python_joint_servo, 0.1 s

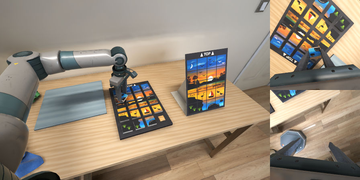R joints 3 112 5 127 -67 83 -144, 386 -462 274, 0 0 -100, 0 -100 0, 128. L joints 81 45 -88 105 83 -88 -39, 592 243 73, 0 1 -100, -99 15 0, 50. Torso joints 632. Base. Head 17 44. Camera 133 23 611, 69 21 -70, 29 -96 0
right.servo_j([0.054, 1.960, 0.081, 2.220, -1.177, 1.443, -2.514])
right.gripper.move(0.128)
left.servo_j([1.418, 0.782, -1.530, 1.835, 1.441, -1.537, -0.672])
left.gripper.move(0.050)
torso.move(0.632)
base.move(0.000, 0.000, 0.000)
head.move(0.297, 0.767)

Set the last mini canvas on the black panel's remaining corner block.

right.servo_j([0.055, 1.959, 0.080, 2.220, -1.177, 1.443, -2.514])
left.servo_j([1.418, 0.660, -1.537, 1.869, 1.431, -1.552, -0.748])
left.gripper.move(0.043)
